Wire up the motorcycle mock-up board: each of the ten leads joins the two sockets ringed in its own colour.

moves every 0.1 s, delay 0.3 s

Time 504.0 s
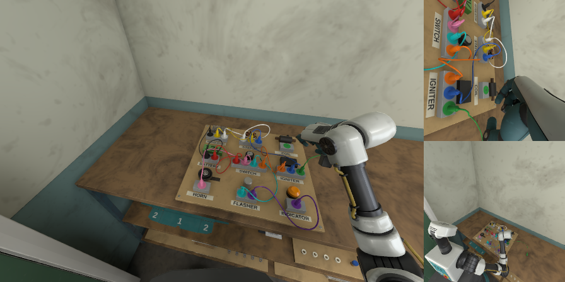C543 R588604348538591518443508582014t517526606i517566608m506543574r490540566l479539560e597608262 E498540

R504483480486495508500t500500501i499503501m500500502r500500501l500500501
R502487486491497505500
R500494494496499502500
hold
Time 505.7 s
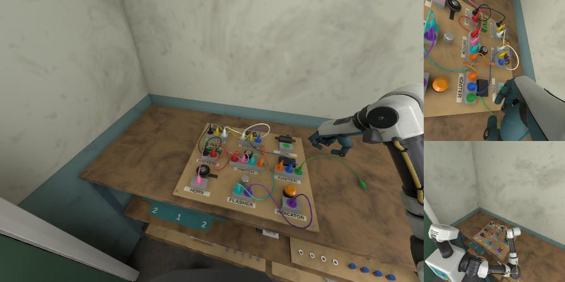C543 R591597338523597496435519574012t517528606i517566607m506543575r490540566l479539560e609593262 E498540

B481466527
B480464529
B480462531
B479461532
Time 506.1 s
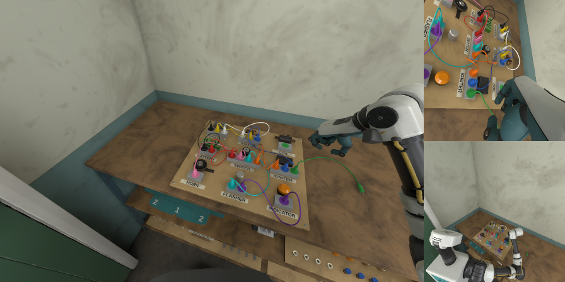C543 R591597338523597496435519574012t517528606i517566607m506543575r490540566l479539560e607593262 E498540

B478460533
B478459533
B478458533
B478458534
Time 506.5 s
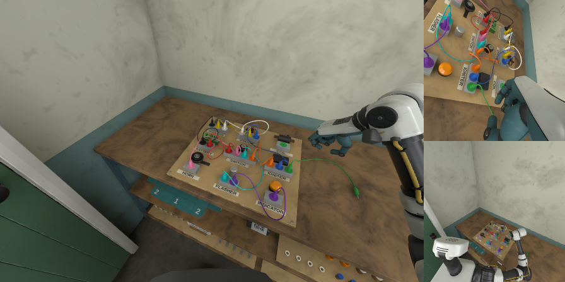C543 R591597339523597496435519574012t517528606i517566607m506543575r490540566l479539560e606593262 E498540

B478459534
B478461532
B479462531
B480463530
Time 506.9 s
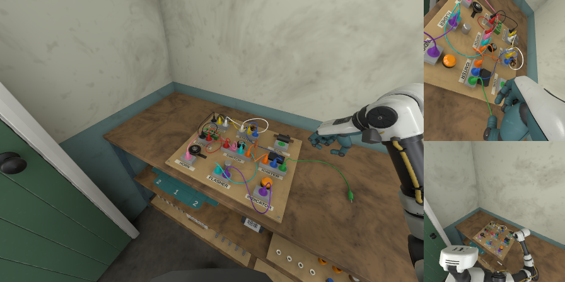C543 R591597339523597496435519574012t517528606i517566607m506543575r490540566l479539560e608593263 E498540

B481465528
B482468526
B484470524
B485473522
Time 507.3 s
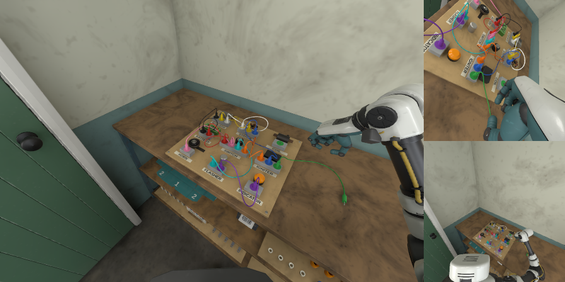C543 R591597339523597496435519574012t517528606i517566607m506543575r490540566l479539560e608593263 E498540

B487477519
B489480517
B491483514
B493488510
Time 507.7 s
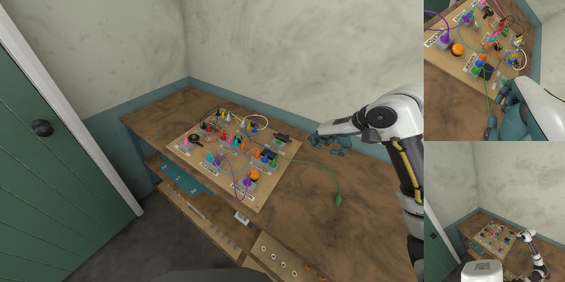C543 R590597339523597496435519574012t517528606i517566607m506543575r490540566l479539560e607593263 E498540

B495492507
B498495504
hold
hold
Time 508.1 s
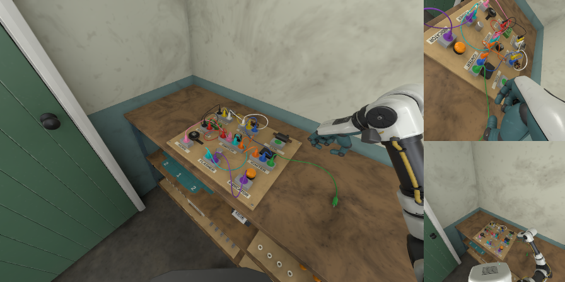C543 R590597339523597496435519574012t517528606i517566607m506543575r490540566l479539560e607593263 E498540

hold
hold
hold
R508516499497499506500
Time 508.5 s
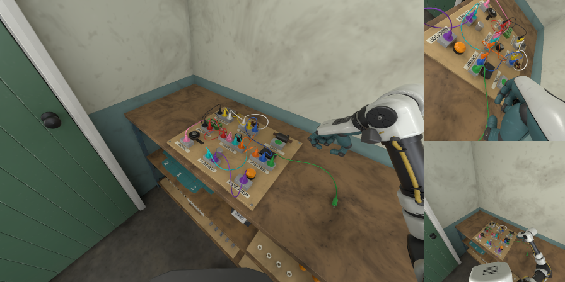C543 R591597338523597496435519574012t517528606i517566607m506543575r490540566l479539560e608593262 E498540

R517534499494498512500
R522542495493498515500
R523542492493498516500
R522540487494499515500
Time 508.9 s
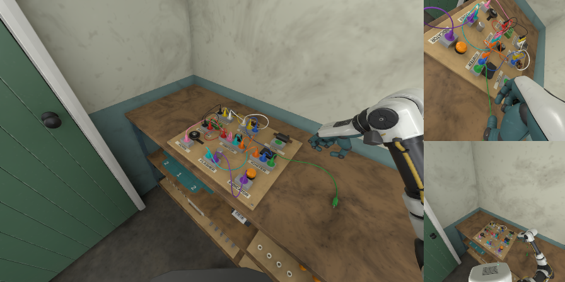C543 R594604338515598492433517572012t517528606i517566607m506543575r490540566l479539560e611591258 E498540

R521539483495499515500
R521535478494498514500
R521530474494496513500
R519522472494495512500
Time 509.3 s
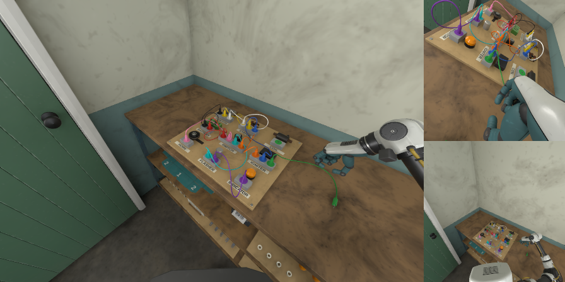C543 R603623333493598482428507569012t517528606i517566607m506543575r490540566l479539560e616586249 E498540

R515514475494494509500
R508506484496496505500
R502501493
hold
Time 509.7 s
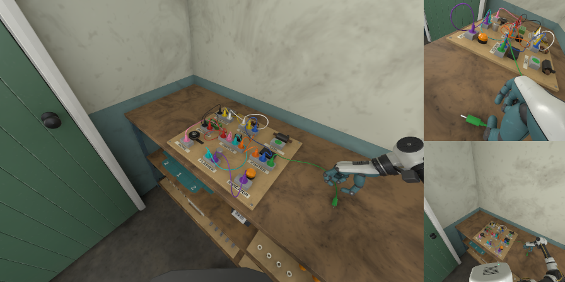C543 R610633322477594473423500564012t517528606i517566607m506543575r490540566l479539560e617586247 E498540

hold
R493504494500499500500
R488510488
R490515489499499499500
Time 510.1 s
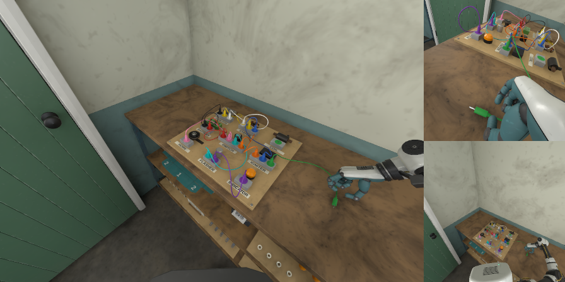C543 R611634321476593471422500563012t517528606i517566607m506543575r490540566l479539560e617586246 E498540

R495515495
R498514499500500500500
R499510500
R499504500
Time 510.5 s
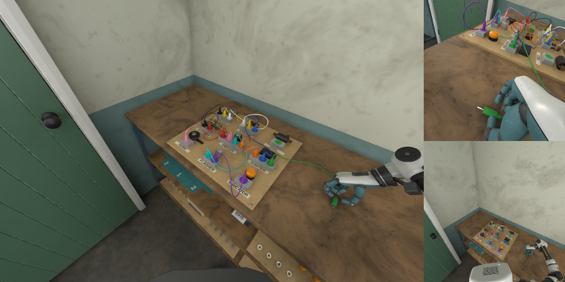C543 R608640317477593470422501562012t517528606i517566607m506543575r490540566l479539560e617587243 E498540

Rt500500501
Ri500501501
hold
Rt500504501i500496501
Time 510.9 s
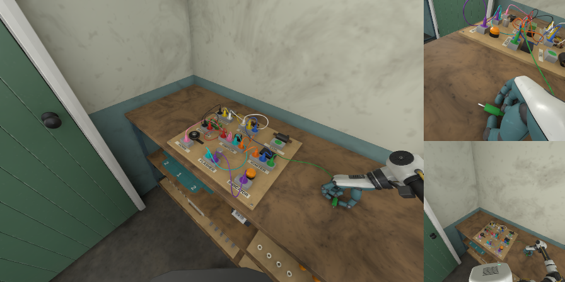C543 R608642318477593470422500562012t518528606i518566607m506543575r490540566l479539560e616589244 E498540

Rt500505501
Ri501495500
Ri501495500
Rt499502500i500495500
Ri500495500
Rt499503500i500495500
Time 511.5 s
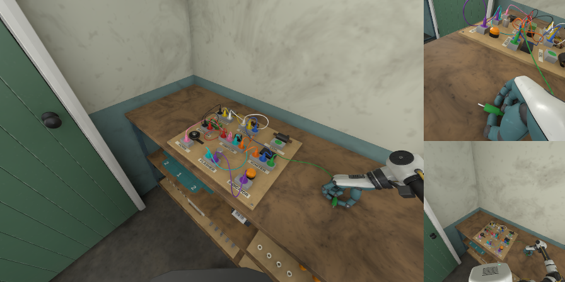C543 R609642318477593471422500562006t518532606i518562608m506543575r490540566l479539560e616589244 E498540

Rt499501499i500498499m500500499
Rt500506496i501494496m500500497r500500498l500500498
Rt501511494i502490494r500500497l501500497
R499500499t501512494i502489494m500500497r500500497
